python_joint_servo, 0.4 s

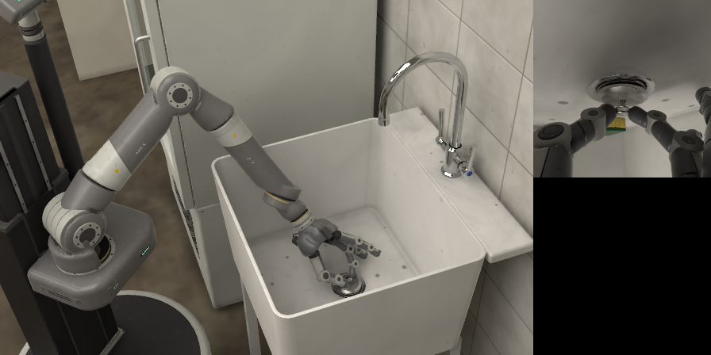R joints -66 49 -25 108 -89 23 53, 611 335 587, 69 -11 -72, 25 96 10, 14, tips 0 -19 175, 30 97 176, 0 18 177, -30 97 176. Torso joints 492. Camera 1092 -853 2045, -38 65 -65, 89 45 -7
arm.servo_j([-1.153, 0.854, -0.439, 1.892, -1.557, 0.393, 0.925])
arm.gripper.move(0.014)
arm.move_thumb(0.000, -0.019, 0.175)
arm.move_index(0.030, 0.097, 0.176)
arm.move_middle(0.000, 0.018, 0.177)
arm.move_ring(-0.030, 0.097, 0.176)
torso.move(0.492)

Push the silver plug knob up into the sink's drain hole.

arm.servo_j([-1.167, 0.889, -0.455, 1.885, -1.589, 0.373, 0.992])
arm.gripper.move(0.000)
arm.move_thumb(0.000, 0.000, 0.167)
arm.move_middle(0.000, -0.011, 0.164)
torso.move(0.493)
